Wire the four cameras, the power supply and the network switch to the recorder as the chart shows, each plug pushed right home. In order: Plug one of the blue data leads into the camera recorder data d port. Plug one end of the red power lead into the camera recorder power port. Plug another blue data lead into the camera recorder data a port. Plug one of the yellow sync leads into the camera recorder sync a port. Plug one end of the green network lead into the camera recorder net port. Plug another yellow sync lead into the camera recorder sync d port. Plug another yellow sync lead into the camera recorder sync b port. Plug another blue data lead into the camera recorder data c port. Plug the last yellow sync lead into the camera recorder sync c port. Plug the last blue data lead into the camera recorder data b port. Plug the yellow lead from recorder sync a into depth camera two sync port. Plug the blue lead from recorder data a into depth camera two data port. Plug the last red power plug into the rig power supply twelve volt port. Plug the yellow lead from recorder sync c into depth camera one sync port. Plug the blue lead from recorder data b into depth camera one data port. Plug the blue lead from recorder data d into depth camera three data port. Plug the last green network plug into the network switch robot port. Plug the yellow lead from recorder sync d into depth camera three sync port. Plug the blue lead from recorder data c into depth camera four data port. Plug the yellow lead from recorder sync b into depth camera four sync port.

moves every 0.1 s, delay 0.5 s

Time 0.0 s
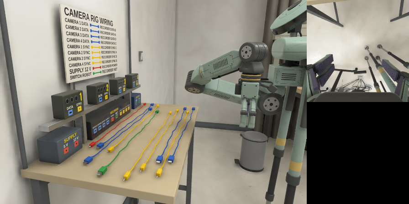C513 R583558441500600500536500593120e551532517

hold
B503503501
B511509505
B523518509
B533526513
B541533516
B545537518
B546538519
B544536518
B540532516
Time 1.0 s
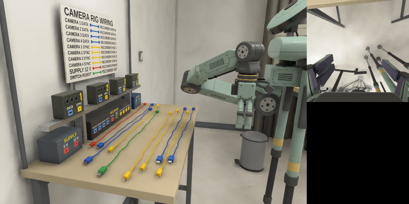C513 R576558436499600500534500594120e545532513

B533526513
B522518509
B511509505
hold
hold
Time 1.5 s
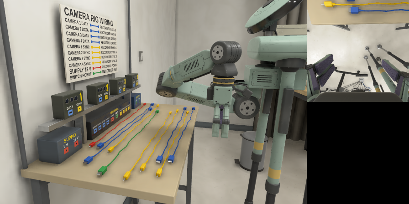C513 R551558419500600500528500596120e515532494

hold
hold
hold
hold
hold
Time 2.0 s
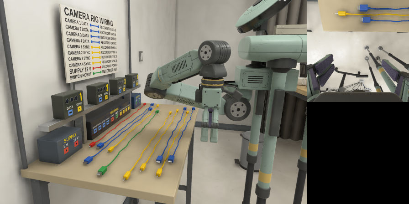C513 R543558412500600500526500597120e502532484

R502500499500500499500
R507500497498500496500e500501500
R514499493497500493500e500500501
R521498490495500489500e500500501
R529496488494501485500e500500502
R535492486493502482500e500500502
R540486483492502478500e499503502
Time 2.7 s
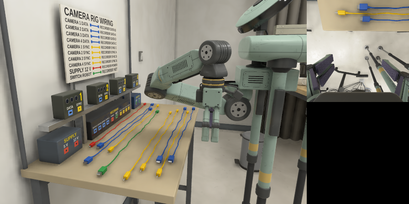C513 R544558412501600500526500597120e503532485

R545479481491503474500e499503503
R547472480490505471500e499504504
R547462478490507468500e499503505
R544453478491508466500e499503505
R539444477492510463500e499505504
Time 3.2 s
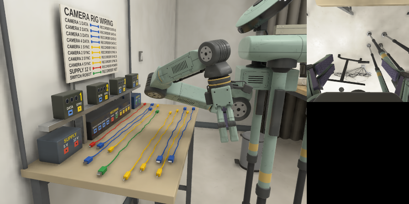C513 R558555406525596490528503596120e503532485

R531437476493512461500e499506505
R520430474495513460500e499504504
R508427474496515460500e499505504
R496429473497516461500e498507504
R484432474499516461500e498507504
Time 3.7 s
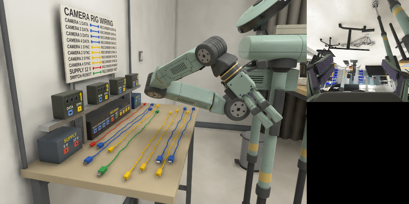C513 R582536395569567471539500592120e503532486

R473437474500516462500e499504504
R464445474502517463500e499505504
R458454476503517465500e499505503
R455465479503515469500e499505503
R454474481504515472500e499505502
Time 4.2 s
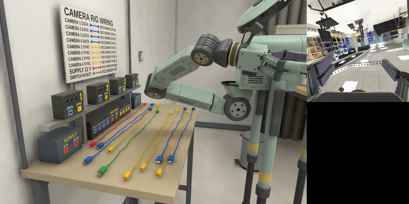C513 R588500381585508447553472580120e502533488

R456482483505514475500
R461487487504512478500
R465493489504510482500
R472497492503508486500e499503500
R480498495503506490500e499503499
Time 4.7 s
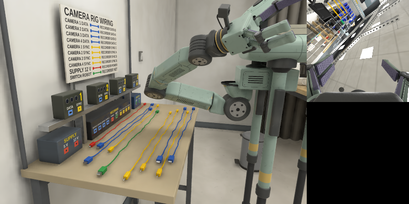C513 R568475368558467425545437563120e502534490

R488500497502503494500e500501499
hold
R499500500500501499500
hold
hold
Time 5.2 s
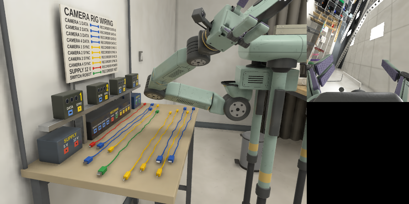C513 R550470362530458414532420550120e502535491

hold
hold
hold
R501500500
hold
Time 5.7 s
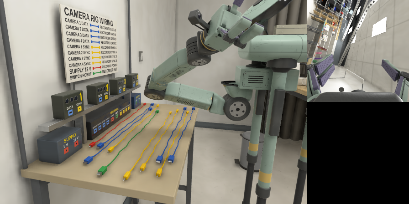C513 R548470362527458413529418549120e502535491

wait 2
R499500500
R495499499500501498500
R485497498501503494500
R473495497503506489500
R461494496505508484500e501497503
R449496496506510478500e500500502
R439502497508512474500e500500503
R434510500510514471500e501498505
R431519503513515467500e501498505
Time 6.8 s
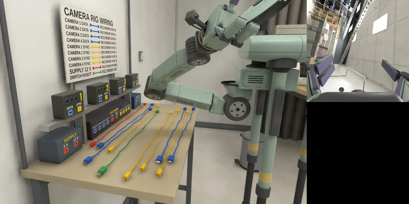C513 R544469361522458412526415547120e502535491

R435528508515514466500e501497505
R440539513517514464500e501497506
R450548519519513464500e502495507
R460556526522512463500e502496508
R459571541525514461500e502499516
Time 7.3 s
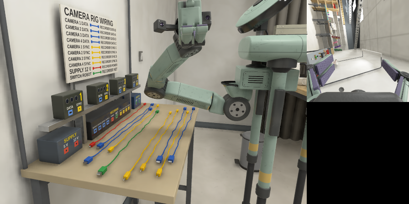C513 R514471360485470406492405531120e502534493

R452590561527518461500e503504529
R451598580527522462500e504510537
R462595589526523464500e506512539
R478583591524521466500e508510537
R491568585522518469500e509509533
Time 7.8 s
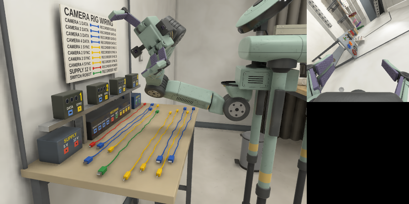C513 R486496370460524412437423508120e503533497

R500553575519515473500e509507527
R505540562516512478500
R507526546512509484500
R505517531508506489500
R503509516505503494500
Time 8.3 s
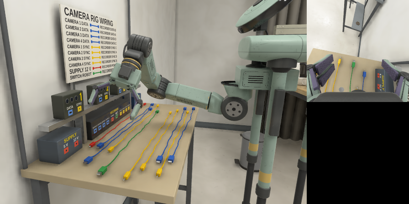C513 R468542413470581450405474515120e505539516

R500503506
hold
hold
R500500499
hold
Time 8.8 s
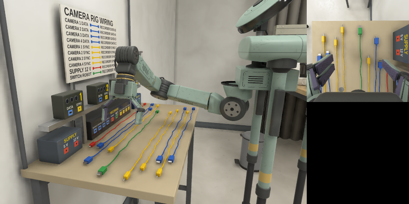C513 R470559439492596472404500528120e509544527

R500500500500500500460
R495502504500500500460e503493504
R489504509500500500460e507488510
R480505517500500501460e506494510
R472507523500500500460e504502508
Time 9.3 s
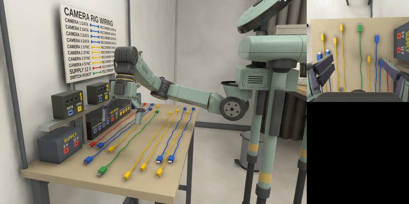C513 R470559439492596474404500528120e509543527

R467511526500500500460e503507507
R466513527500500500465e501508504
R470518526e502510506
R475523523
R482523518
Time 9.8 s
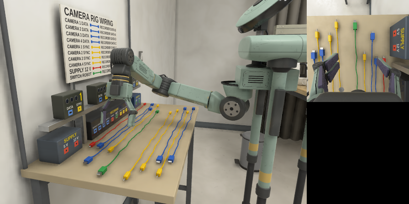C513 R464561444492596474404500528095e511540530

R490520511
R496511505
hold
R500500500
hold
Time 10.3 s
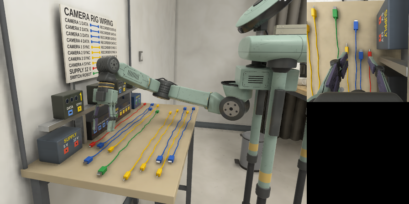C513 R448570458493596474404501528056e512545533

hold
R500507499500501500468
R501514498
R501518498500500500500
R501517499
R501516500
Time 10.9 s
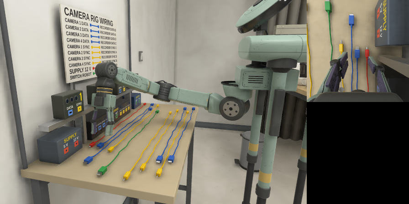C513 R447574460492596474404500528056e512548534

R501513500e501505505
R500508500
hold
R499504500500500500476
hold
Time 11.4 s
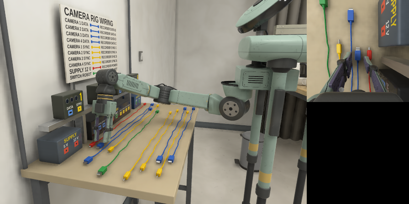C513 R447582459492596474404500529028e512553535

hold
hold
hold
hold
hold
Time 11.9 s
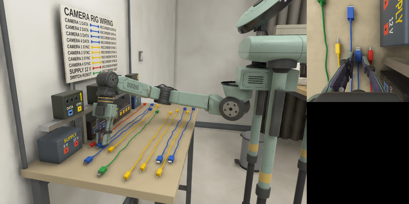C513 R447584459492596474404500529021e513554535

hold
R501494500500501500500
R502484501500503500500
R505474503500508501500
R507469507500514500500
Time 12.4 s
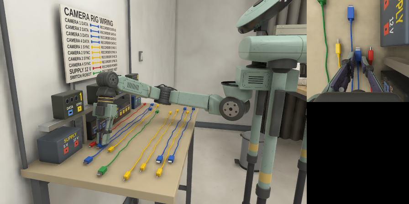C513 R447584459492596474404500529017e513554535

R507470509500517500500e507480508
R507474510500518499500
R508478512500518500500
R509483515500517500500
R510486518500517500500
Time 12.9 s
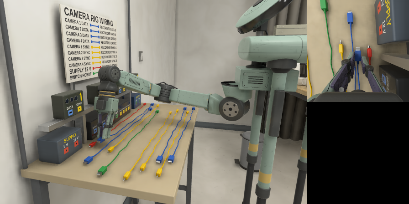C513 R449576460489596474407499537017e513551536

R511489521500518499500
R511493523500518499500e515491516
R511496524500518499500
R512498525500518500500
R512500527500518500500
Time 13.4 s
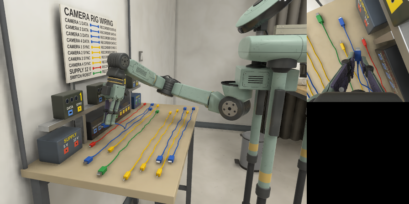C513 R453564467482596479424500565017e518543541

R511501527500517500500
R510502526500517499500e518495515
R508504524501518499500e516496513
R506506524501518500500e514498511
R503509522500518500500e512502510
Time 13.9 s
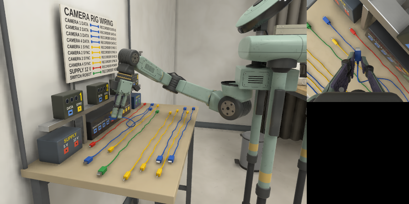C513 R459561479475596486450500587017e526539550

R500512519500517499500e509501507
R495516517500518499500
R491519515500518500500
R489522514500518500500
R489522512501516500500
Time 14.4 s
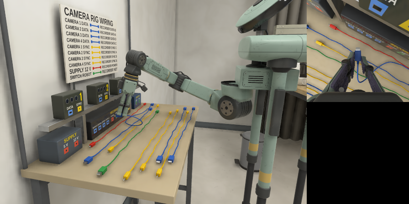C513 R464563493472596495481500598017e535539558

R490518509501513500500
R493512506500509501500
R497506503500505501500
R499502501
R500500500500500500500
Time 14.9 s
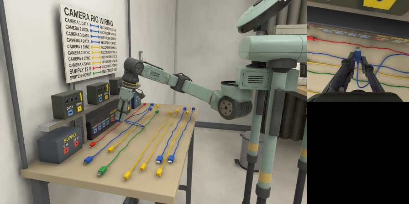C513 R460573501473596504515500599017e537541560

hold
hold
hold
hold
R496498501500500499500
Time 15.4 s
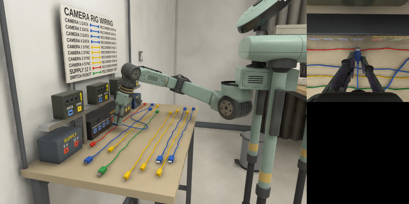C513 R457577504473596507526500597017e536543560

R491497502e496495496
R489498502499500499500e496495496
R490499502e495499496
R492500502e496500497
R493500502
R493500502
R492500502
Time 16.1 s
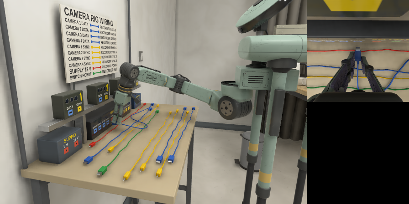C513 R456577504474596507526500597017e535542559

R491500502
R491500502
R493500502
hold
hold
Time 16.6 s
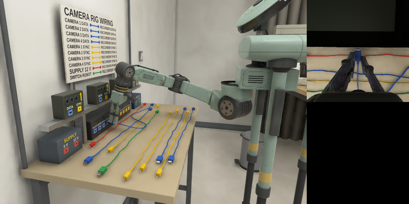C513 R451577505475597506526500597017e533542557

R498501500
R501501500
R501500500
R501500500
hold
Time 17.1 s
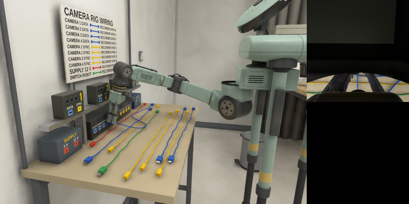C513 R450576505476597506526500597017e532542556

hold
R501500500500500500515
R501500500500500500509
hold
hold
R502495499
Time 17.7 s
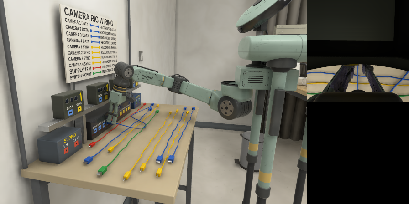C513 R450577505474596506526501597017e533542557

R506485498
R515479503500503500530
R526478514500509500500e521484512
R533483526500514501500e535475518
R535490534500517501500e542479521
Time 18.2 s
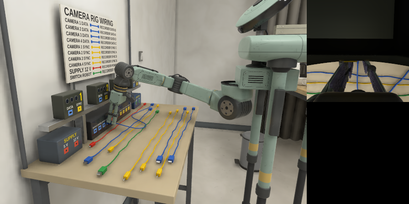C513 R450577505474596506526501597026e533542557

R531496540499518501500e539492520
R525499546499519501500e538500519
R519501549499519500500e533502515
R515501551499519500500e530502512
R513501553499519501500e528502510
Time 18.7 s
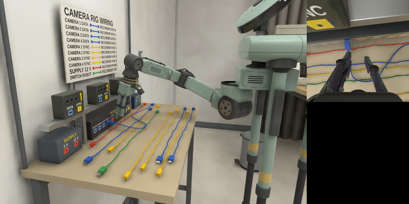C513 R462567513474596510540501592040e542535562

R512501554500519501500e527503509
R512502554500519501500e524503507
R512502554500519501500e522503506
R511501553500519501500e519500504
R512501553500519501500
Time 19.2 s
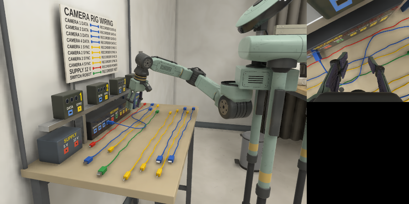C513 R474567538477596517568504573056e561533571

R512501553500519501500
R512501552500518501500e512501502
R512501552500519502500e510498501
R512501552500519502500
R511502552500518501500
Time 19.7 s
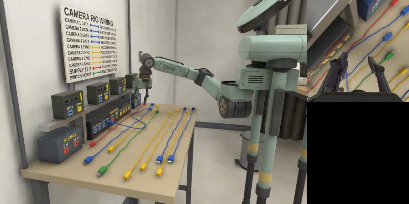C513 R480567567482596523589506544056e574535575

R510503553500519501500e499501500
R507507551501518501500e495499499
R503511550501518501500
R499513544501516502500
R496512533500512501500
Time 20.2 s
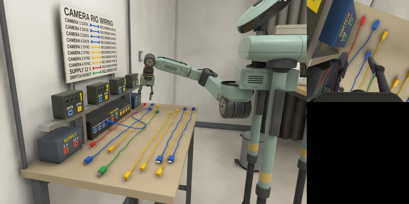C513 R486568595488596527599509511056e580536576

R497508519501507501500
R497504507501503501500
R499501501501501500500
hold
hold
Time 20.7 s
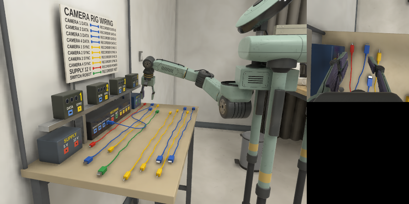C513 R489573621496596529597511479056e575537576

hold
hold
hold
R496506500500499502482
R493512501501499503500
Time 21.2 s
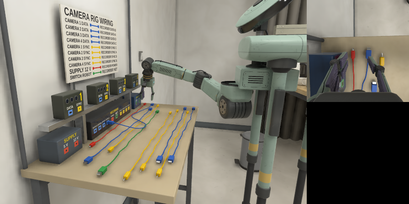C513 R488575624497596529596511474056e572539575

R493516502501499503500
R495517502e504507501
R498516501500500502500
R499513500500500501500
R500508500
R500503499
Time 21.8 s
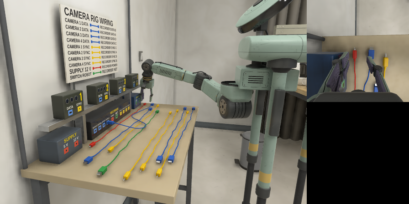C513 R486578625494595530596514475045e572540576

R502500499499500497500
R504500499499500494500
R504501499498500493500
R504501499498500493481
R504500499498500493500
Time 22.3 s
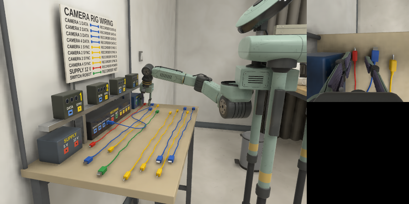C513 R485584625492595530596516475038e573544576

R504500499499500494500
R502500499
R502500500500500498500
hold
R500500500500500500481
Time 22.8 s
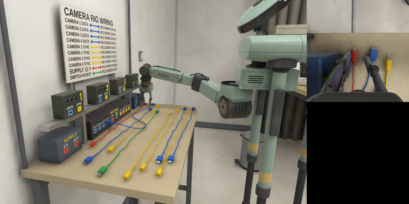C513 R487584625502596528597505475034e569543575

hold
hold
hold
hold
hold
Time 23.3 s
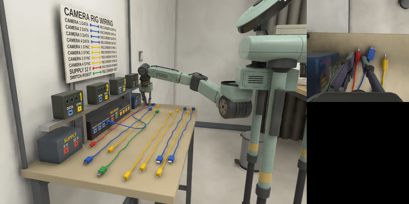C513 R488584624507596527597500475019e566542575

hold
hold
R501490499
R502479496500498500500
R503466488500493500500e508481498
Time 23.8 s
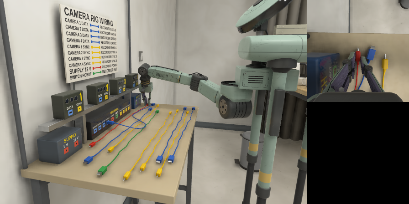C513 R488584624507596527597500475013e567542575

R504459479500488500500e512477499
R503454473500485500500e514477498
R502457471499484499500e511479496
R500461466499482499500
R498468461499482500500
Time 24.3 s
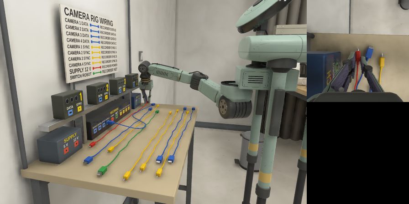C513 R488579623506596527597500478013e567540574

R495477454499482500500
R492487450499482499500e504495499
R490495448500483499500e501496499
R490499448499484500500e498498499
R489501448499484500500e495501499
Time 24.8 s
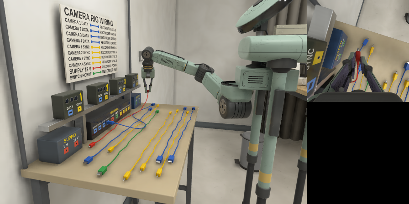C513 R489556607498596528600500507013e574529573

R489500448499483500500e491501499
R489500446499483500500e488501498
R489500447499484500500e486500497
R489501447499484500500e483500496
R489500447499483500500e481499495
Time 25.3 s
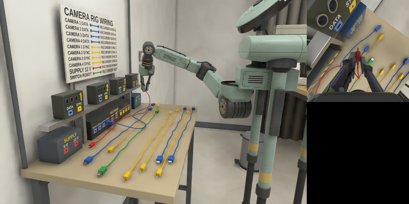C513 R485551581489596526593500538013e576526573

R489501447499483500500e479500494
R489503449500483500500e477500493
R487508453500483500500e478503494
R485514461499484500500e477507494
R485520469499486500500e480511496
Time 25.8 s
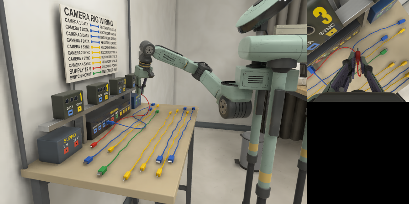C513 R480551552482596522577500564013e570526571

R485523477499487500500e485513498
R484526482500488500500
R484528486500489500500
R484529488500489500500
R485528489499489501500
